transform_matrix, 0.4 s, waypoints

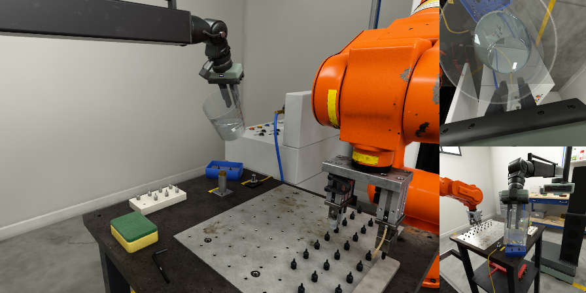R 8 1025 221, -18 51 -84, -94 -34 0, 22. Camera 681 358 339, -71 64 -28, 67 74 -1
matrix: 0.290 -0.939 -0.184 0.008 -0.790 -0.343 0.508 1.025 -0.541 -0.002 -0.841 0.221; gripper: 0.022

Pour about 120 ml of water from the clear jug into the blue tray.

matrix: 0.287 -0.944 -0.165 0.020 -0.812 -0.331 0.481 1.016 -0.508 -0.004 -0.861 0.217; gripper: 0.000
